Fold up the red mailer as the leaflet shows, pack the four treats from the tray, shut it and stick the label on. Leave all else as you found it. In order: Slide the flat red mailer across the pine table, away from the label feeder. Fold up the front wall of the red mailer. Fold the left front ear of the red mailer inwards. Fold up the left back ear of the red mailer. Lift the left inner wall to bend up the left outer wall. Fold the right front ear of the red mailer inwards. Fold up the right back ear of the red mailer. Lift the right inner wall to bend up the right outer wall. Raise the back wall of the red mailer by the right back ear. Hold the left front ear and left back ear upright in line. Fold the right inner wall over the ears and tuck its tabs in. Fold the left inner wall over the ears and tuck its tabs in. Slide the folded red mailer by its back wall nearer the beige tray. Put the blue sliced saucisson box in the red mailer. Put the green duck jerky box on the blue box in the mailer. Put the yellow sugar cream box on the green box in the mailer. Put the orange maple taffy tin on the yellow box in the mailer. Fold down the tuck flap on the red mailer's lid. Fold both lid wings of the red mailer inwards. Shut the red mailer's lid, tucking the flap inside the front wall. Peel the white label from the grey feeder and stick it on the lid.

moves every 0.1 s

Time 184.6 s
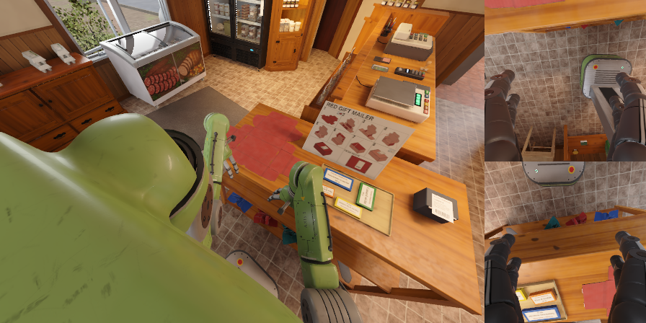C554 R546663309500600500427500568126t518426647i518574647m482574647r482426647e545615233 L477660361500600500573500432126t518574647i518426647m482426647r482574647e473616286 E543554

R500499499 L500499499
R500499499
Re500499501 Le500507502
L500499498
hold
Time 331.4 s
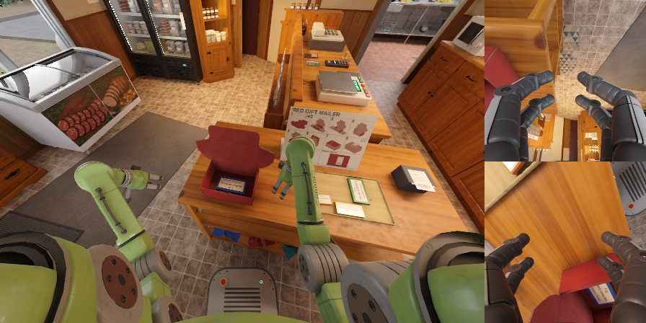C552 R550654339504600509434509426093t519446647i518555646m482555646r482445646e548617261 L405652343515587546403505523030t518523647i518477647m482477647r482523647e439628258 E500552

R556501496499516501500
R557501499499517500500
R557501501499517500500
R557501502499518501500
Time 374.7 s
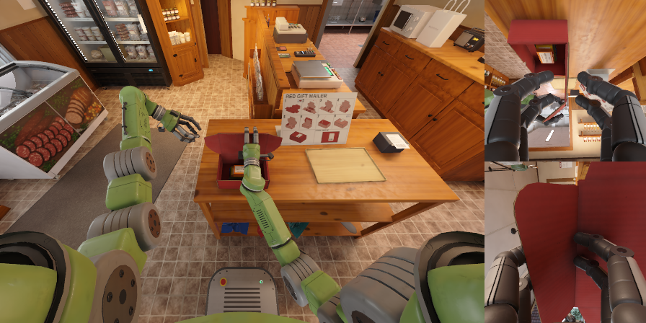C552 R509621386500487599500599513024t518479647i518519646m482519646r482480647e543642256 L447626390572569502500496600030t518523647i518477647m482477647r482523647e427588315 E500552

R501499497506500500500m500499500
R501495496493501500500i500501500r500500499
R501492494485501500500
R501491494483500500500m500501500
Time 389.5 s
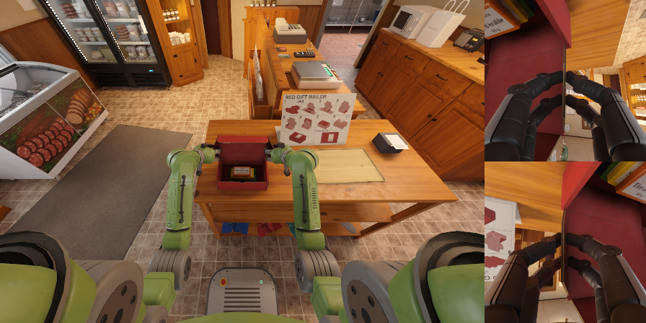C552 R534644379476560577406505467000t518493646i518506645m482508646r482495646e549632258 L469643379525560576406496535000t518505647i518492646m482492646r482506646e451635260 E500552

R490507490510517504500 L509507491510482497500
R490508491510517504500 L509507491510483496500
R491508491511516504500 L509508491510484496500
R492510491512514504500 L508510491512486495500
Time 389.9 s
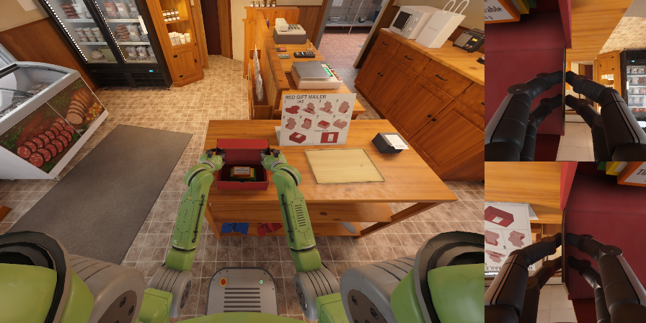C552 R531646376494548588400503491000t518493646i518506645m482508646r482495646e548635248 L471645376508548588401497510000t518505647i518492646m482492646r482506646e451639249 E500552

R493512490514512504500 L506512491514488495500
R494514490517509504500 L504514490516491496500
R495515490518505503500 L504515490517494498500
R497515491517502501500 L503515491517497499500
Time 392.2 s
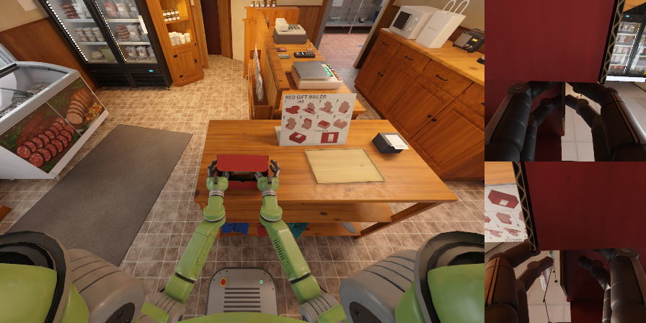C552 R529655369503504600400497503041t518471646i518527646m482528647r482472646e553645234 L473655369499503600400503498000t518505647i518492646m482493646r482506646e447646234 E500552

Rt500489500
Rm500507500
hold
hold
hold
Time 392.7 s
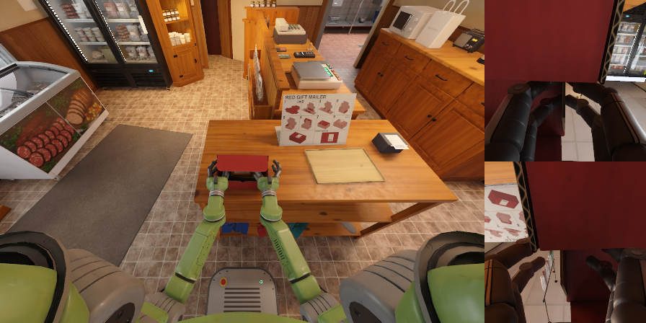C552 R529655369503504600400497503059t518462646i518537646m482538646r482463646e553645234 L473655369498503600400503498000t518505647i518492646m482493646r482506646e447646234 E500552

R501499497499500500500
R501499483493500499500
R499498469485500499500
R498498462481499499500
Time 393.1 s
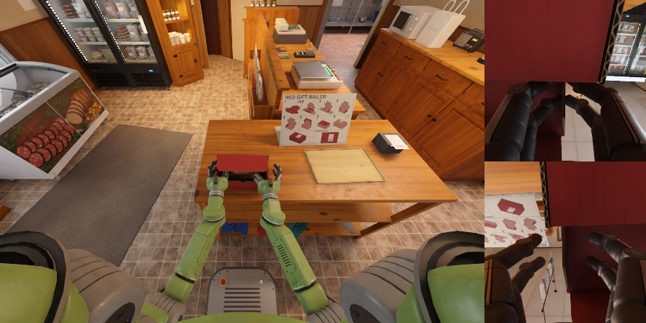C552 R529655360503518598400499503060t518462646i518538646m482538647r482463646e555642228 L473655369498503600400503498000t518505647i518492646m482493646r482506646e447646234 E500552

R497497463480499499500
R498497469480499500500 Lt500483490m500522487r500482490
R497496475480499500500
R495493479481499499500
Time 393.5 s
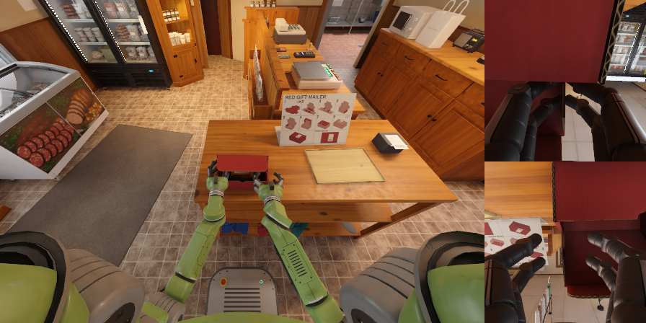C552 R528655348502544590400500502060t518462646i518538646m482538647r482463646e559635223 L473655369498503600400502498000t518505646i518492646m482493646r482506646e447646235 E500552

R493489482482498497500
R492486486485494493500
R491486489489490489500e495497511
R490485493491488488500
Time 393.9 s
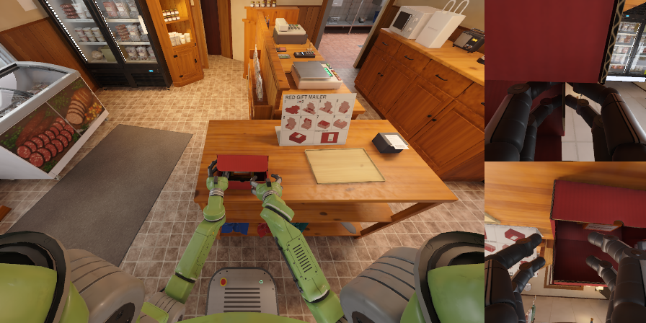C552 R524650342499560580401511491060t518462646i518538646m482538647r482463646e559632226 L473655369498503600400502498000t518505646i518492646m482493646r482506646e447646235 E500552

R490484495491488487500
R490483495491488487500
R490484495491488487500 L500500499500500500500
R489484495492488487500
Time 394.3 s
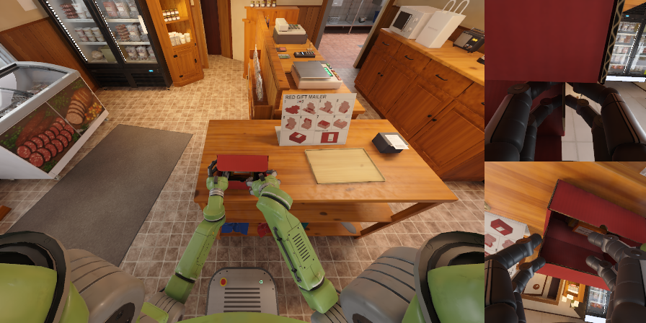C552 R520644340498570571408527472060t518462646i518538646m482538647r482462646e555631232 L473655369498503600400502498000t518505646i518492646m482493646r482506646e447646234 E500552

R489484496492488487500
R487484498492488487500
R485484500491487487500r500506500
R483485503491486489500r500510500 Lt500483491i500521489m500519489
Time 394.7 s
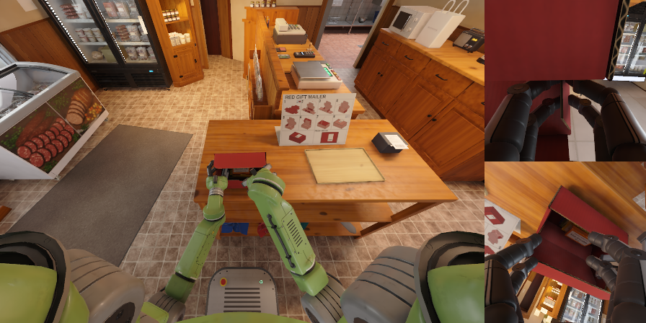C552 R515638339502578562420539454060t518462646i518538646m482538647r482450646e550627242 L472654369498503600400503498000t518505646i518491646m482497644r482511647e447646235 E500552

R481486507490484491500r500515500 Lm500516491r500477489
R480488510490482492500r500520500 Lm500513492r500475488
R481489513490482492500r500520500 Lt500484492i500523488m500515491r500473487
R485491513490483493500r500503500 Li500521489m500522489r500486493
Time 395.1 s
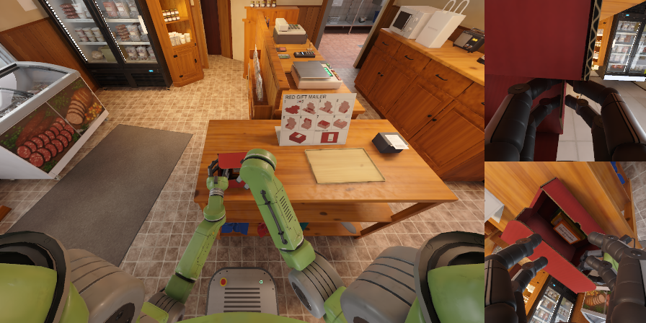C552 R508633342498586551438539432060t518462646i518538646m482538647r482467646e543622253 L473655369498503600400502498000t518505647i518492646m482492645r482505646e447646234 E500552

R485491513490484493500r500496500
R485491512490484493500
R485490512491484493500
R485490512491484493500
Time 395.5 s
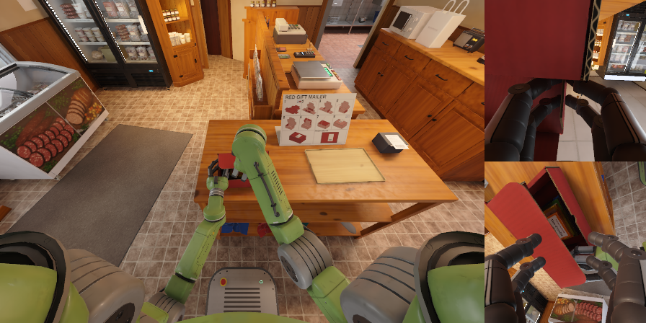C552 R502630347497593538460533415060t518462646i518538646m482538647r482463646e537613265 L473655369498503600400502498000t518506647i518492646m482492645r482506646e447646234 E500552

R484491513491484493500
R484492513491485493500
R484495514490485494500 Lt501482490i500520489m500523488r500486493
R484501517489486495500
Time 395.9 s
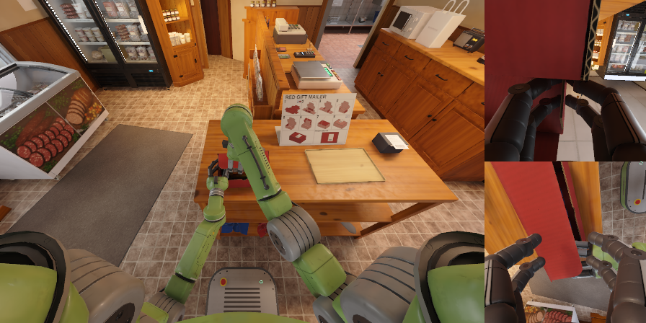C552 R495628353499597523482523404060t518462646i518538646m482538647r482463646e530604277 L473655369498503600400502498000t518506647i518492646m482492645r482506646e447646234 E500552

R484508521487487496500
R485519523485489498500
R488524523485492499500
R493518515490495500500 Lr500487494
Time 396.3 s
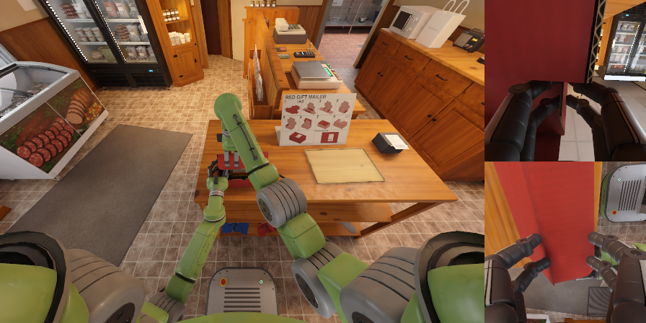C552 R490633362501600503497503400060t518462646i518538646m482538647r482475643e524594293 L473655369498503600400502498000t519506647i518492646m482493645r482507646e447646234 E500552

Rr500490503
Rr500482505 L501498499
Rr500478506
Rr500475506 Lm500523488r500485493
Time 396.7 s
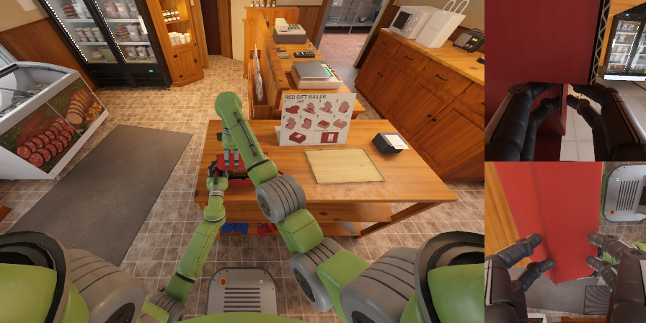C552 R490634363500600503498503400060t518462646i518538646m482538647r482476643e523593295 L473655369498503600400502498000t519506647i518492646m482494644r482507646e447647235 E500552

Rr500472505 Lt500486493i500516492m500517491r500489495
Rr500469505 Lt500495498i500505498m500506498r500496499
Rr500467504 Lt500501500i500499500m500499500r500501500
Rr500464504 Li500499500m500499500r500501500
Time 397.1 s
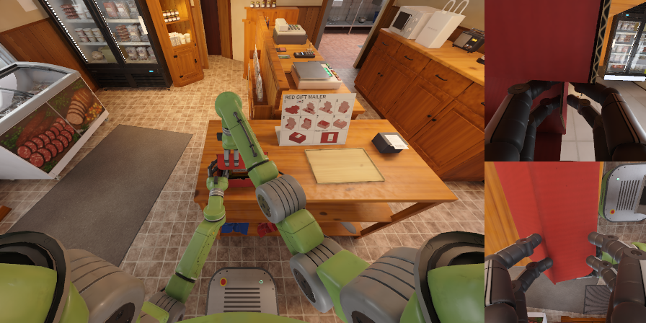C552 R490634363499600503499503400060t518462646i518538646m482538647r482470645e523594296 L473655369498503600400502498001t519508648i518491647m482492645r482509647e447647235 E500552

Rr500463503 Lt500501499i500498499m500498499r500501499
Rr500472499 Lt500501499i500497499m500498499r500501499
Rr500483498 Lt500506499i500494500m500494500r500505500
Rr500493499 Lt500513499i500489500m500487501r500511500
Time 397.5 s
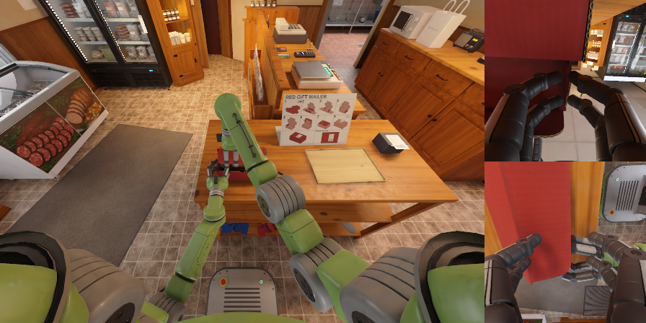C552 R490635362500600502499502400060t518462646i518538646m482538647r482441647e523594295 L473655369498503600400502498009t519512647i518487646m482488645r482512646e447646234 E500552

Rr500502500 Lt500511500i500491501m500489502
Rr500507501 Lt500506500
Rr500512501 Lm500498501
Rr500515501
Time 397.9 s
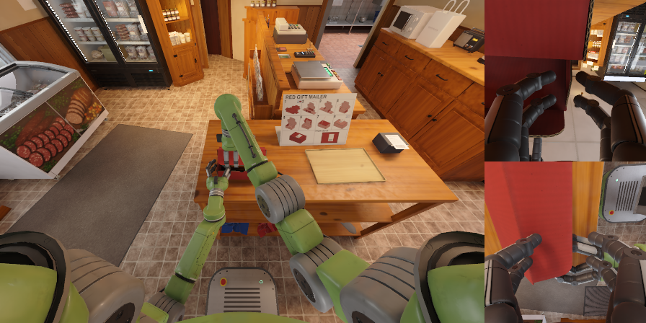C552 R490636362500600502498502400060t518462646i518538646m482538647r482444647e523594295 L473655369498503600400502498025t519521647i518480647m482480646r482520646e447646234 E500552

Rr500516500
Rr500517499
Rr500514499 L502499495499499500500
Rr500512499 L507499476497495500500
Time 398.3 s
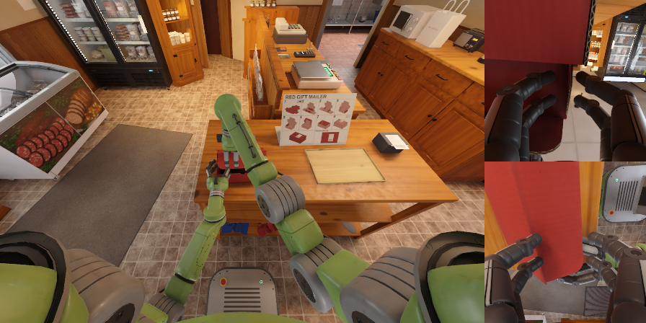C552 R490636362500600502498502400060t518462646i518538646m482538647r482460646e523594295 L473655368498504600400502498025t519521647i518480647m482480646r482521646e447646233 E500552

Rr500509500 L510500457494491500500
L505501455489492500500
L497502466484495501500
L489504478481498502500
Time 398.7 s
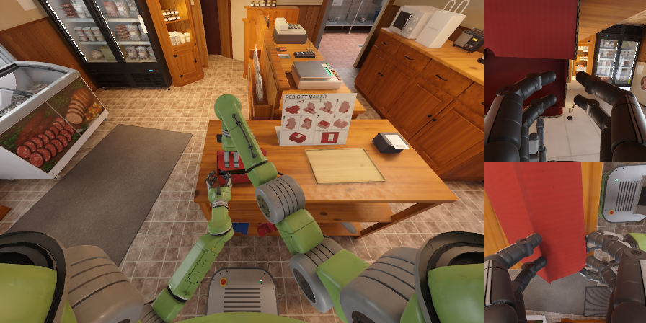C552 R490636362500600501498501400060t518462646i518538646m482538647r482465647e523594295 L474656352488522597401500487025t519521647i518480647m482480646r482521646e439644227 E500552

Rr500503499 L482505488480500502500
Rr500502499 L469501501482504501500
L458495513486508499500
Rr500500501 L458492525489510496500
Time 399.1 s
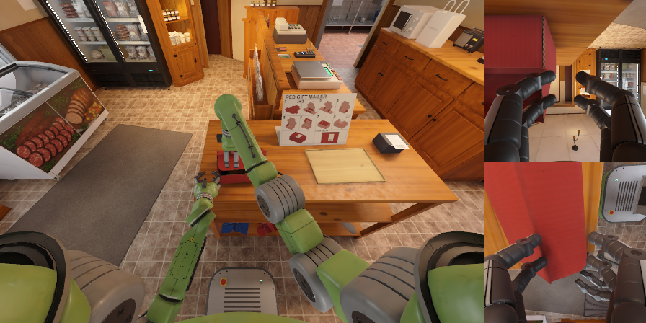C552 R490636362500600501498501400060t518462646i518538646m482538647r482466646e523594295 L460657353494543590400498495025t519521647i518480647m482480646r482521646e444640222 E500552

Rr500499500 L468493533491509492500
Rr500499500 L481496539491508488500
Rr500499500 L491500540491508485500
Rr500499500 L497502540491508484500
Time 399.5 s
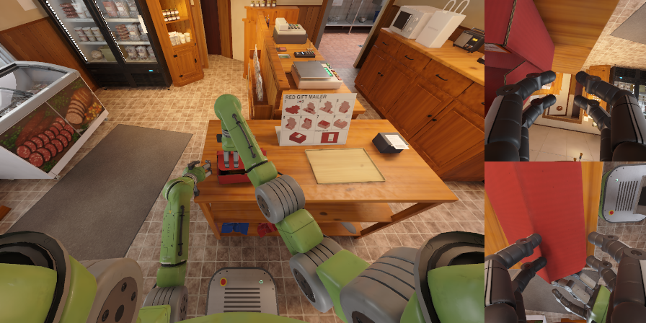C552 R490636362500600501498501400060t518462646i518538646m482538647r482465646e523594295 L453657369513554583401515505025t519521647i518480647m482480646r482521646e451641240 E500552

Rr500498500 L498503539491507483500
Rr500497500 L498503539491507483500
Rr500496501 L498503539491507483500
L498502539491506483500
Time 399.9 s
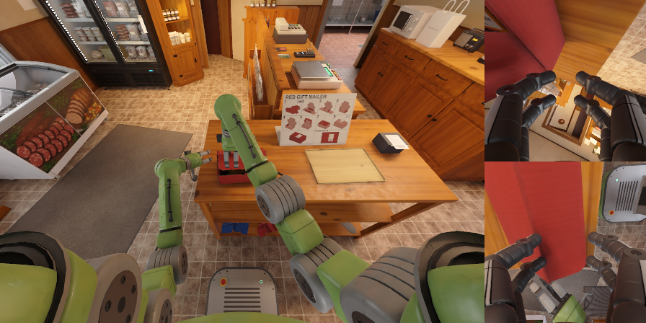C552 R490636362500600502498502400060t518462646i518538646m482538647r482464646e523594295 L452659386534558574409540511025t519521647i518480647m482480646r482521646e447638263 E500552

Rr500496501 L498503539491506483500
L498503539491506484500
L498504540491507484500
Rr500495501 L499504540491507484500
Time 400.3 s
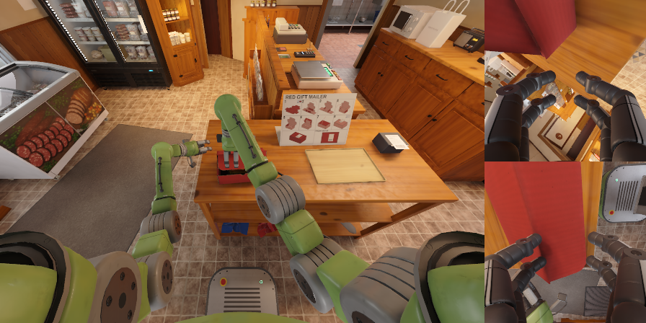C552 R490636362500600502498502400060t518462646i518538646m482538647r482464646e523594294 L452660403555556562422562513025t519521647i518480647m482480646r482521646e439630286 E500552

L503506536491505484500
Rr500494500 L519510522488501487500
R501501499 L537515504485498492500
Rr500493501 L547518488484496496500
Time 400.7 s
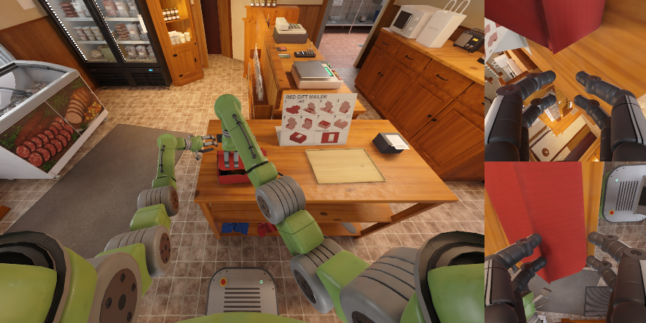C552 R490636361500600502498502400060t518462646i518538646m482538647r482464646e524594294 L462665409565557551434575501025t519521647i518480647m482480646r482521646e437619302 E500552

Rr500492501 L546516480485497498500
L533512478489504503500
Rr500492501 L517507481494512506500
L508506487497511505500
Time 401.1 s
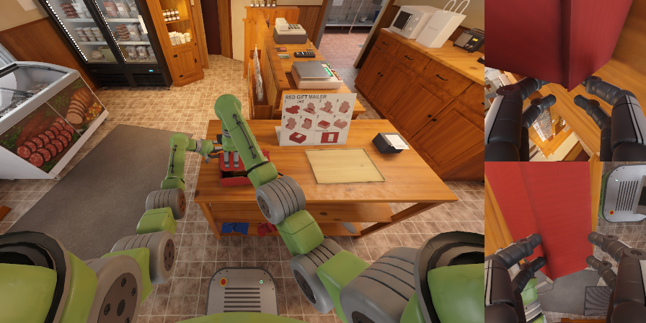C552 R490636362500600502498502400060t518462646i518538646m482538647r482460647e523594294 L472670401565566538430572497026t518521647i518479647m482480646r482521646e442620301 E500552

Rr500495501 L503503494t501498500
Rt500500501r500503500
Rr500505499
Lt499500500
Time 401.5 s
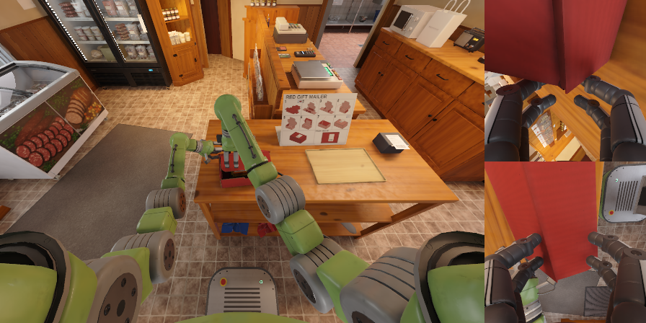C552 R490636361501600501498501400060t518462647i518538646m482538647r482460647e524594294 L473670400566566536430571498025t519520647i518479647m482480646r482521646e443619301 E500552

hold
Rr500501500 Li500500499
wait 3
Rt501501499
Li500500501
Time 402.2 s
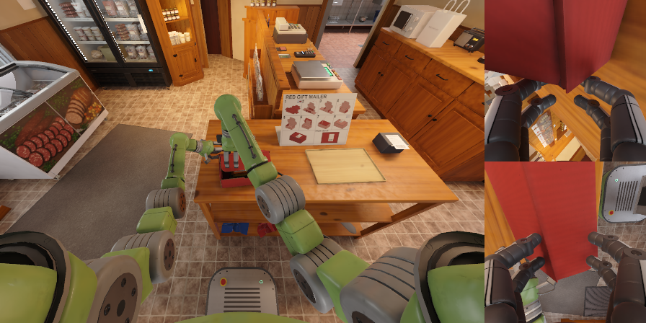C552 R490636361500600501498501400060t519462647i518538646m482538647r482462646e523594294 L473670401566566536430571498024t518520647i518480646m482480646r482521646e442619301 E500552

R501500499501498500500
R500502501503494500500
R500504503505491501500
R499505504505490501500t499500500
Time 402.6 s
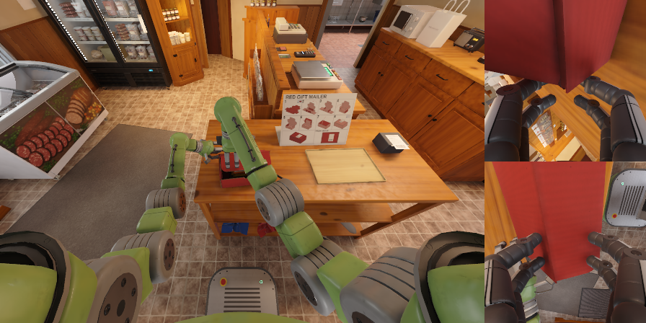C552 R489637363500600506507506400059t519462646i518538646m482538647r482462646e524597293 L473670401566566536430571498025t518520647i518479647m482480646r482521646e442619301 E500552

R500506503507493501500
R500508502511496501500
R501510501513499501500
R501511501512500501500
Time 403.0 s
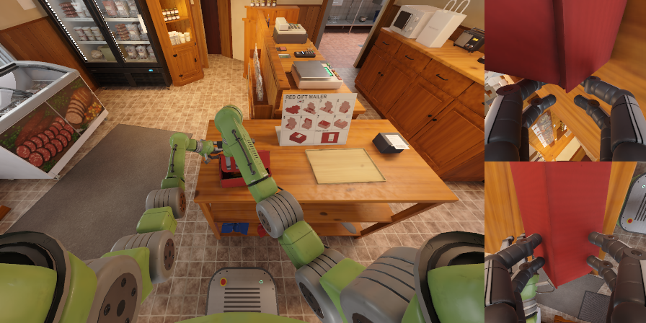C552 R489641365498598520512520403060t518462646i518538646m482538646r482462646e525606289 L473670401566566536430571498025t518520647i518480647m482480646r482521646e442619301 E500552

R501512502511500501500
R501515502509500501500 L501499499
R500516503507500501500m500499500
R500516503505500501500
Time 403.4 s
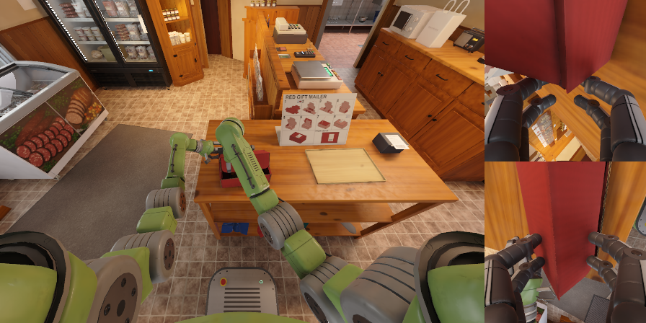C552 R489646367497595531512532406060t518462646i518538646m482538646r482462646e526614284 L473670401566566536430571498024t518520647i518480647m482480646r482521646e442619302 E500552

R501515501505500501500 L501499499
R501515497506500501500 Li500500499
R502516493507500501500
R502516492507500501500t500499501
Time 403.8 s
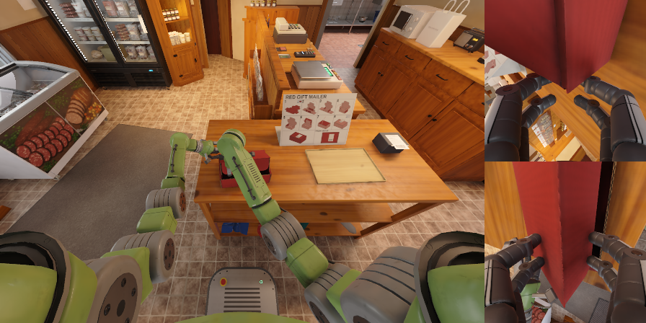C552 R489651366496592538511538408060t518462646i518538646m482538646r482462646e528621279 L473670401566566536430571498024t518520647i518480646m482480646r482521646e442619302 E500552

R502516492505500501500m500499501 Li500499500
R502515493 Li500499501
R501513494497501500500e500505499
R501510496493501499500t500504500i500495500m500494499r500505500e496498508 Lt501500500
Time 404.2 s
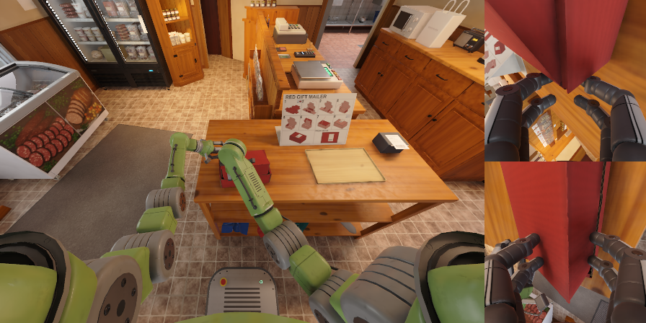C552 R489656363495591541511541409063t518460647i518539647m482540647r482461646e530625275 L473670401566566537430571498025t518520647i518479647m482480646r482521646e442619302 E500552

R501506499492500499500t500507499i500490499m500489498r500510499e495494511
Rm500491498e497495508
R501502499t500506499i500492499m500492499
hold
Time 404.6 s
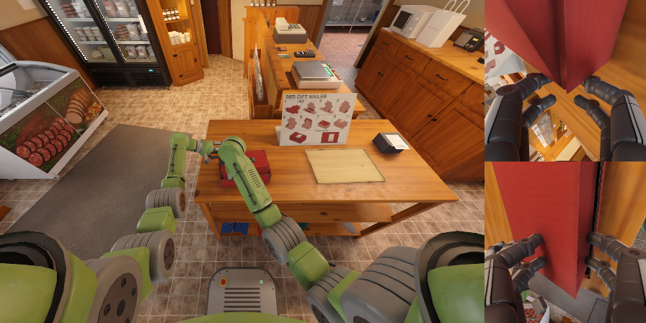C552 R489657363496593536511537408055t518464646i518535646m482535646r482464646e529624277 L473670401566566536430571498025t519520647i518479647m482480646r482521646e442619302 E500552

Rt500503500i500495500m500496500r500506500
Rt500502500i500498500m500498500r500504500
R501501498495500499500t500501500i500500499m500501500r500502500
R502502496487500498500t501500500i500501500
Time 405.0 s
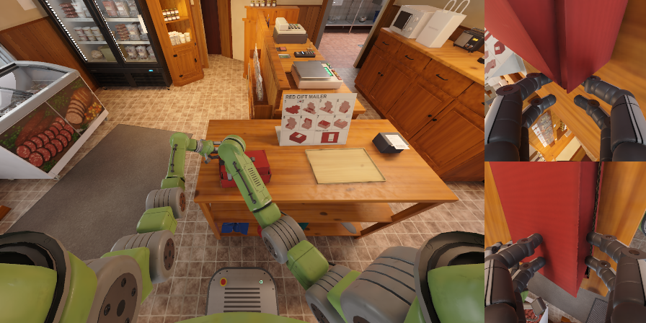C552 R489658363496594535511535407056t518463647i518535647m482535646r482463646e529623278 L473670401566566536430571498025t519520647i518479647m482480646r482521646e442619302 E500552

R503502495483500498500m500501500r500501500 Lt499501500
R503505495484500498500i500501500
R502506496488500498500t500501500
R501507496492500499500
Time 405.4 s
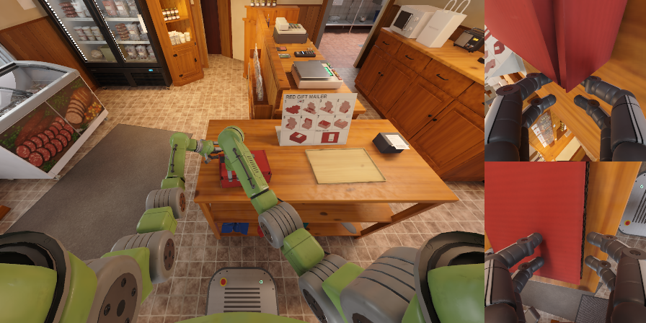C552 R490660360499599513512513402057t519463647i518536646m482536646r482461646e527616285 L473670401566566536430571498026t518521647i518479647m482480646r482521646e443619301 E500552

R501508496495500499500t499500500 Lt501500500
R501508497496500500500r500503500
R501508498t500499500i500502500m500502500r500502500
R501509499
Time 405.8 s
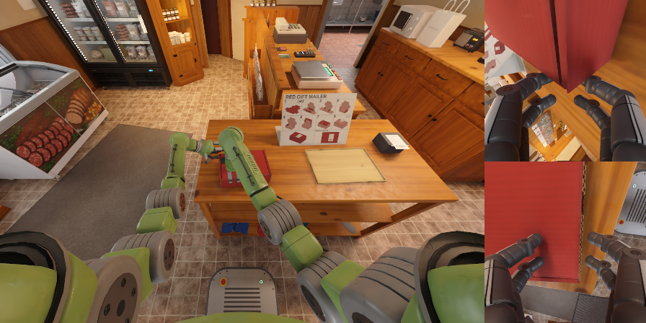C552 R490662360499600509512509401058t518463647i518536646m482536646r482460646e526615287 L473670401566566536430571498026t519521647i518479647m482480646r482521646e442619302 E500552

R501508499t500499500
Rr500503501
R501504498
Rt500499500
hold
